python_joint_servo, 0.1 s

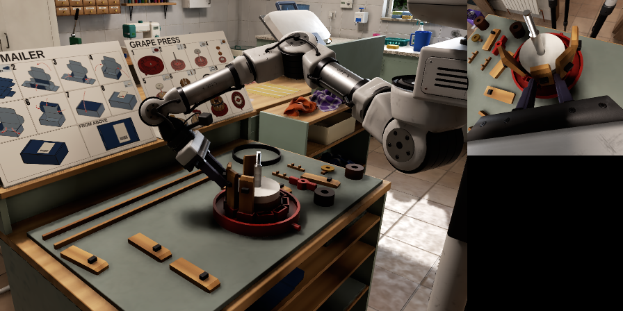R joints 22 109 -113 90 -52 111 25, 641 87 986, -57 -42 -70, -59 81 -1, 36. Torso joints 677. Base. Camera 32 765 1412, 60 -71 -37, -76 -65 2
arm.servo_j([0.381, 1.902, -1.964, 1.571, -0.900, 1.930, 0.428])
arm.gripper.move(0.036)
torso.move(0.677)
base.move(0.000, 0.000, 0.000)

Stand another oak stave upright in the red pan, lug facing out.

arm.servo_j([0.368, 1.909, -1.956, 1.549, -0.895, 1.937, 0.430])
